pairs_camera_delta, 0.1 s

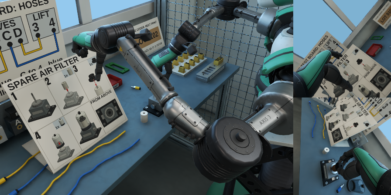R 51 -56 985, 0 82 57, -99 9 -13, 13, tips 15 32 123, 24 60 125, 5 62 125, -9 41 58, -21 39 53. L -168 -104 754, -33 61 72, 48 77 -43, 96, tips 15 12 123, 24 -105 124, 6 -106 125, -10 -40 67, -22 -39 60. Base. Camera 627, -1 -83 -56

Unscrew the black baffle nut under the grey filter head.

R: position x=+1 y=+0 z=+0 rotation rx=-0.3 ry=-15.4 rz=-11.2 grip=-13 thumb thumb_x=+2 thumb_y=+19 thumb_z=-7 index index_x=-3 index_y=-12 index_z=-4 middle middle_x=+1 middle_y=-10 middle_z=-4 ring ring_x=-1 ring_y=+1 ring_z=-2 little little_x=+0 little_y=+1 little_z=-1 | L: position x=+0 y=+0 z=-1 thumb thumb_x=+0 thumb_y=+0 thumb_z=+0 middle middle_x=+0 middle_y=+0 middle_z=+0 ring ring_x=+0 ring_y=+0 ring_z=+0 little little_x=+1 little_y=+0 little_z=+0 | base forward=+0 left=+0 turn_left=+0.0
